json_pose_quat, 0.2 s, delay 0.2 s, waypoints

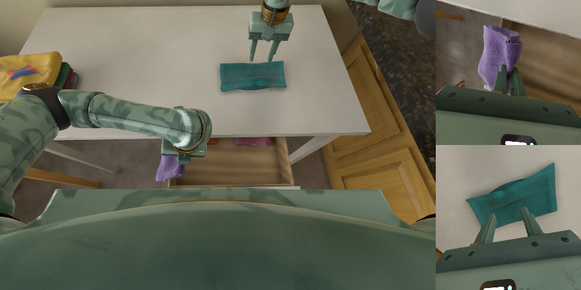R 614 -143 896, 1 0 -100, 6 100 0, 50. L 298 114 797, 1 27 -96, 3 -96 -27, 9. Base. Head 0 69. Camera 145 0 1292, 36 0 -93, 0 -100 0
{"right": {"position": [0.614, -0.143, 0.896], "rotation": [0.005, 0.029, 1.000, -0.001], "gripper": 0.050}, "left": {"position": [0.298, 0.114, 0.797], "rotation": [0.136, -0.991, -0.015, -0.008], "gripper": 0.009}, "base": [0.000, 0.000, 0.000], "head": [0.002, 1.200]}

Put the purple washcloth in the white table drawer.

{"right": {"rotation": [0.005, 0.023, 1.000, 0.000]}, "left": {"position": [0.298, 0.098, 0.784], "rotation": [0.170, -0.985, -0.015, -0.008], "gripper": 0.005}, "head": [-0.002, 1.195]}
